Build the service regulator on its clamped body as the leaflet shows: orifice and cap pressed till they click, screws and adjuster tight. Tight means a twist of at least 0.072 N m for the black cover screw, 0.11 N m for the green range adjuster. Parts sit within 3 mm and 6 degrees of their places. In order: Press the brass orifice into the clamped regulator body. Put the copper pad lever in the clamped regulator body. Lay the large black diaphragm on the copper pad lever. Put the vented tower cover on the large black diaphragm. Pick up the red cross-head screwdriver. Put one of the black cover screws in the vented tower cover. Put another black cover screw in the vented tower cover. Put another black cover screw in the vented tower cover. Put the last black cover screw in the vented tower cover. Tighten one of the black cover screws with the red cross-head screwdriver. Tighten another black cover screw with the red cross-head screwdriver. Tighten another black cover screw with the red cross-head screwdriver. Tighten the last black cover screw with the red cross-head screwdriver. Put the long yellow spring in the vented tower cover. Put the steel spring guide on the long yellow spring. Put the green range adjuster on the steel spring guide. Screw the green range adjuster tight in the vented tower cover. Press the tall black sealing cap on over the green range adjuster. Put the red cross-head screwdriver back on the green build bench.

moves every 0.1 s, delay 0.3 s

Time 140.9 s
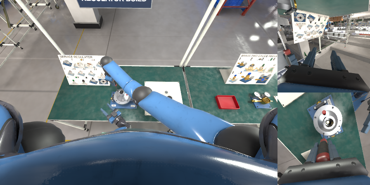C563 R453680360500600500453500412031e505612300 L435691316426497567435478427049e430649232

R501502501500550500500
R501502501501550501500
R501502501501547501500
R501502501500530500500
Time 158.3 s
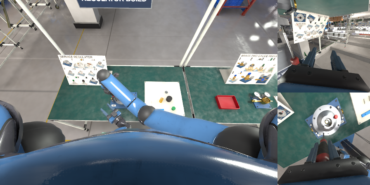C563 R453680336500600500578500438030e511631282 L435691316426497567435478427049e430649232

R500502501500555501500
R500502501500555501500
R499502501500555500500
R499502501500555500500
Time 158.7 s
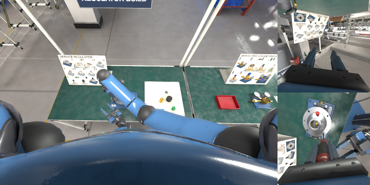C563 R453680336500600500517500401030e511630283 L435691316426497567435478427049e430649232

R500502501500555500500
R501502501500554501500
R501502501501554501500
R501502501501555500500
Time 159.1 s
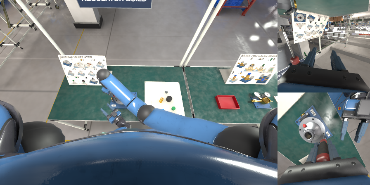C563 R453680336500600499430500428030e511630283 L435691316426497567435478427049e430649232

R501502501500555500500
R501502501500555500500
R501502501501555500500
R501502500501555500500
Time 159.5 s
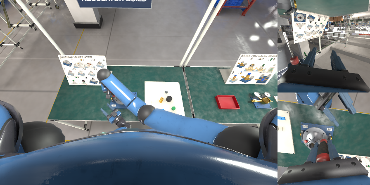C563 R453680337500600499400500493030e511630283 L435691316426497567435478427049e430649232

R502502500501555500500
R502502500501555500500
R501502500501555500500
R501502500500555500500
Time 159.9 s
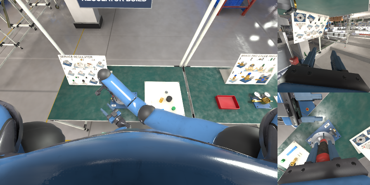C563 R453680337500600500435500576030e512631283 L435691316426497567435478427049e430649232

R501502499500555500500
R501502499500555500500
R500502499500551499500
R500502499500531499500
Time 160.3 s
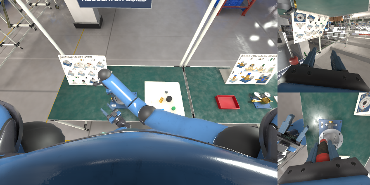C563 R454680336499600500513500599030e512631282 L435691316426497567435478427049e430649232

R501502499501511500500
hold
hold
R500499500
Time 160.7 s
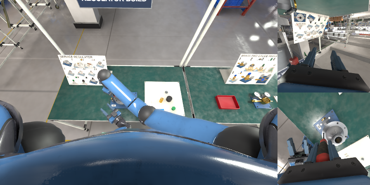C563 R454680336500600501549500587030e512631282 L436691316426497567435478427049e430649232

R500496501500496499500
R500496501500477499500
R500498501500456500500
R500499500500448500500
R500499501500446500500
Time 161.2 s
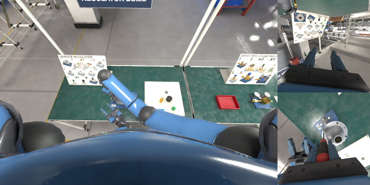C563 R454679336500600501543499590030e512631282 L436691315426497567435478427049e430648232

R500499501500446500500
R500499501500446500500
R499500501500446500500
R499500500500446500500
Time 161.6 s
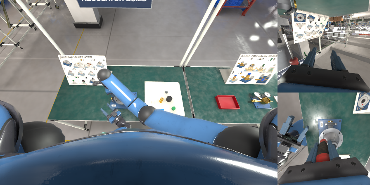C563 R454679336500600501465499594030e512631282 L435691315426497567435478427049e430649232

R499499500500446500500
R499499499500446500500
R499499499500446499500
R499500499500445499500
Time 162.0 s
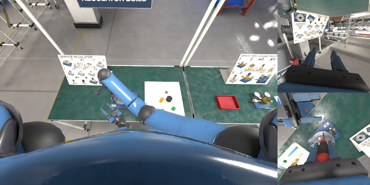C563 R453679337499600500407499538030e512631282 L436691315426497567435478427049e430649232

R499499500500445500500
R499499499500446500500
R500500499500446500500
R500500499500446500500
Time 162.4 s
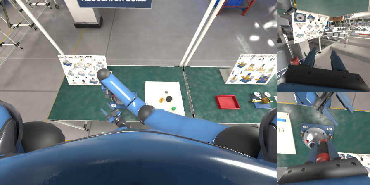C563 R453679336500600500415500447030e511630283 L436691315426497567435478427049e430649232

R500500499500446500500
R500499498500446500500
R500499498500446500500
R501500499500446500500
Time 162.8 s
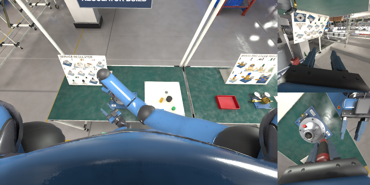C563 R453679336500600500471500404030e511630283 L436691315426497567435478427049e430649232

R501500499500446500500
R501499499500446500500
R501499500501446500500
R501500500501449500500
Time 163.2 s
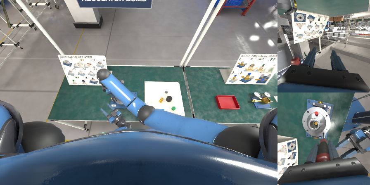C563 R453679335500600499560499420030e511631282 L436691315426497567435478427049e430649232

R501503499500469500500
R500505500500493500500
R500504500500521500500
R499503500500544500500
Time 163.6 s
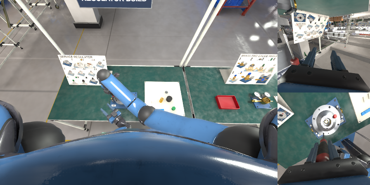C563 R453679335500600500597500474030e512631282 L435691315426497567435478427049e430649232

R499503500500554500500
R499502501499555500500
R499502501499555500500
R499502500500555501500
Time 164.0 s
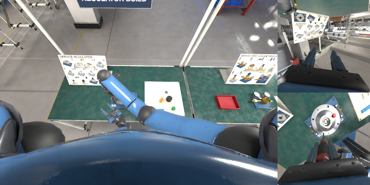C563 R453680336500600500578500438030e511631282 L435691316426497567435478427049e430649232

R500502500500555501500
R500502501500555501500
R500502501500555500500
R500502501500555500500
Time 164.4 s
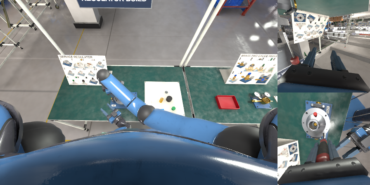C563 R453680336500600500506500400030e511630283 L435691315426497567435478427049e430649232

R500502501500555500500
R500502501500555501500
R501502501500555501500
R501502501501555501500
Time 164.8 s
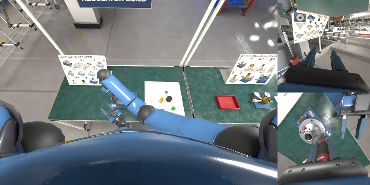C563 R453680336500600500431500428030e511630283 L435691316426497567435478427049e430649232

R501502501501555500500
R501502501500555500500
R501502501500555500500
R501502500501555500500
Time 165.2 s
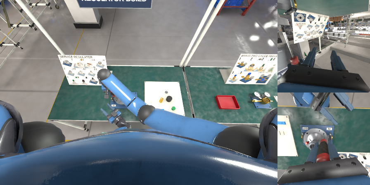C563 R453680337500600500400500503030e511630283 L435691316426497567435478427049e430649232

R501502500501555500500
R501502500501555500500
R501502499501555500500
R501502499501555500500
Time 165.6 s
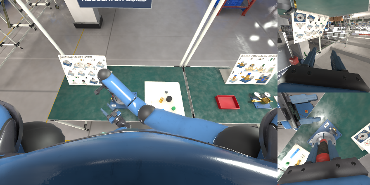C563 R453680337500600500435500576030e512631283 L435691316426497567435478427049e430649232

R501502499500555500500
R501502500500552500500
R501502500500533500500
hold
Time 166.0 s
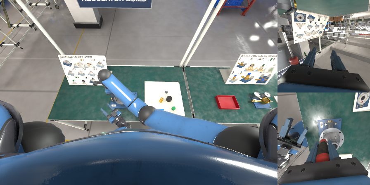C563 R454680336500600500512500599030e512631282 L435691316426497567435478427049e430649232

hold
hold
R500499500
R500496500500497499500
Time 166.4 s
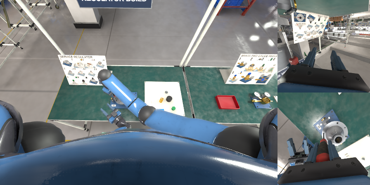C563 R454680336500600500549500587030e512631282 L435691316426497567435478427049e430649232

R500496500500478499500
R501498501500456500500
R500499501500447500500
R500499501500446500500
R499499501500446500500
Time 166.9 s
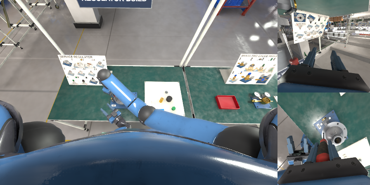C563 R454679336500600500526500596030e512631282 L436691315426497567435478427049e430648232

R499499501500446500500
R499499500500446500500
R499500500500446500500
R499500500500446500500
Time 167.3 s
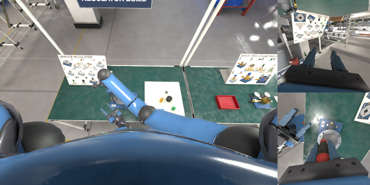C563 R454679337500600500438500579030e512631282 L435691315426497567435478427049e430649232

R499499500499446500500
R499499500499446500500
R499499500500446500500
R500500499500446500500
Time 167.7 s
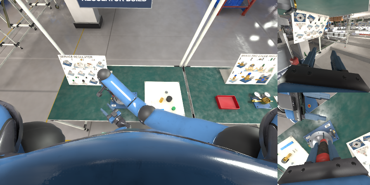C563 R453679337500600500402500518030e512630283 L436691315426497567435478427049e430649232

R500500498500445500500
R500500498500446500500
R500499499500446500500
R500499499500446500500
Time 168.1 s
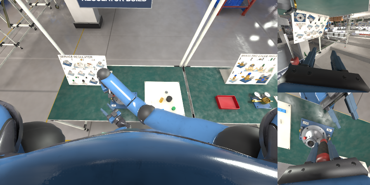C563 R453679336500600499421499439030e511630283 L436691315426497567435478427049e430649232

R500500499500446500500
R500500499500446500500
R500500499500446500500
R501499498501446500500
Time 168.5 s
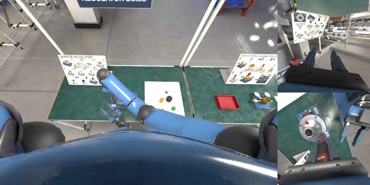C563 R453679336500600499492499400030e511630283 L436691315426497567435478427049e430649232

R501499498500446500500
R501499499500445500500
R501500500500449501500
R501503500500469500500
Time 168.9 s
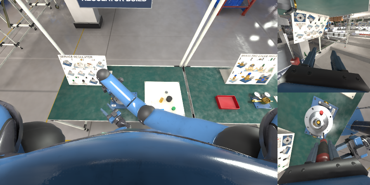C563 R453679335501600500568500427030e511631282 L436691315426497567435478427049e430649232

R500505501500493500500
R500504500500521500500
R500503500500544500500
R499503500500554500500
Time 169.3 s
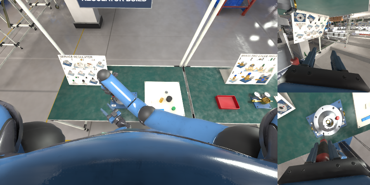C563 R453680335500600500597500476030e512631282 L435691315426497567435478427049e430648232

R499502500500555500500
R499502501500555500500
R499502501500555501500
R500502501500555501500
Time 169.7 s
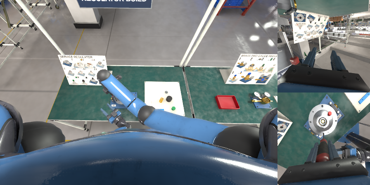C563 R453680336501600500564500423030e511631282 L435691316426497567435478427049e430649232

R500502501500555501500
R500502501500555501500
R500502501500555500500
R500502501500555500500
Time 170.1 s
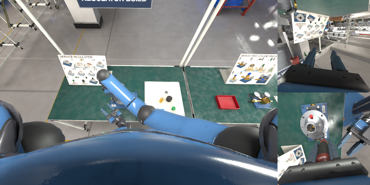C563 R453680336500600500486500401030e511630283 L435691316426497567435478427049e430649232

R500502501500555501500
R501502501500555501500
R501502501500555501500
R501502501501555500500
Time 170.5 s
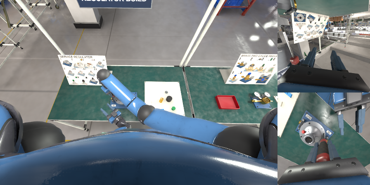C563 R453680336500600500417500444030e511630283 L435691316426497567435478427049e430649232

R501502501501555500500
R501502500501555500500
R501502500501556500500
R501502500500555500500
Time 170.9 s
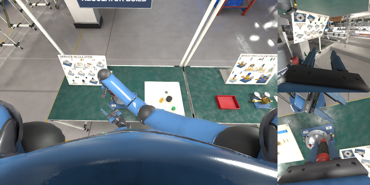C563 R453680337500600500403500523030e511630283 L435691316426497567435478427049e430649232

R502502500500555500500
R501502500501555500500
R501502499501555500500
R501502499500555500500
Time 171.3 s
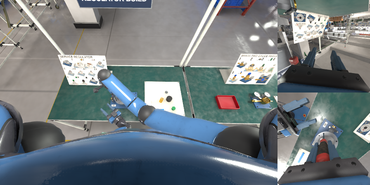C563 R454680336500600500461500592030e512631283 L435691316426497567435478427049e430649232

R501502499500552500500
R500502500500532499500
R500502500500511499500
hold
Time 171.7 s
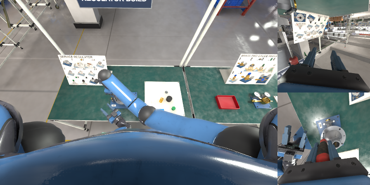C563 R454680336499600500532500595030e512631282 L435691316426497567435478427049e430649232

R501502500500501500500
hold
R501499500
R501496500500497500500
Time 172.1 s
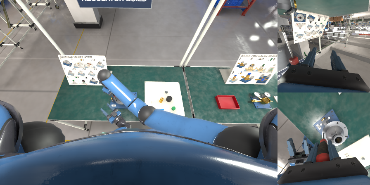C563 R454680336500600500549500587030e512631282 L436691316426497567435478427049e430649232

R501496500500477499500
R500498501500456499500
R499499501500448500500
R500499501500446501500
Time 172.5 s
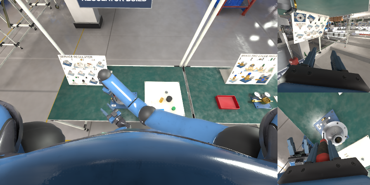C563 R454679336501600500526500597030e512631282 L436691315426497567435478427049e430649232

R500499501500446501500
R499500501500446500500
R499500500500446500500
R499499500500446500500
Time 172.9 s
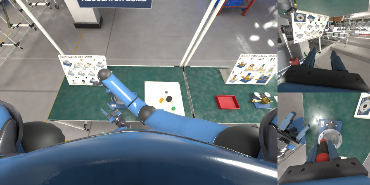C563 R454679336500600500456500590030e512631282 L436691315426497567435478427049e430649232

R499499500500446500500
R499499500500446500500
R499499499500446500500
R499500499500446500500
